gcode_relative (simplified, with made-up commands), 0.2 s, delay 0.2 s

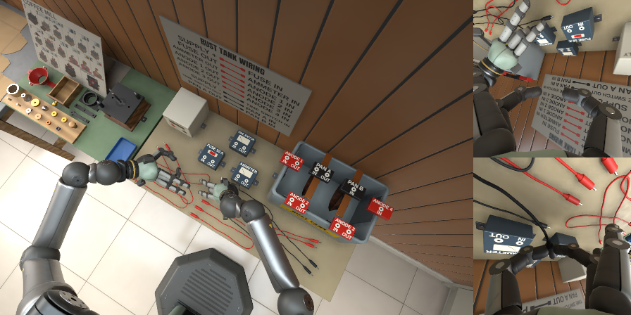R 546 163 851, 29 39 -88, -59 79 15, 6, tips 0 -15 128, 23 88 141, 0 9 131, -23 79 145. L 514 312 1008, 62 -56 -55, 56 81 -19, 30, tips 0 24 129, 23 -102 129, 0 -23 130, -23 -102 129. Base. Camera 412 7 1969, 23 14 -96, 51 -86 -1

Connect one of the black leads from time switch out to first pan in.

T1 G91 G1 X1.9 Y-10.4 Z44.5 A5.9 B0.1 C-5.3 S0.3
T1 M100 (thumb) 0.0 2.3 -0.8
T1 M100 (middle) 0.0 -3.8 -2.8
T2 G91 G1 X-11.6 Y-2.7 Z4.7 A-4.4 B4.3 C3.3 S29.9
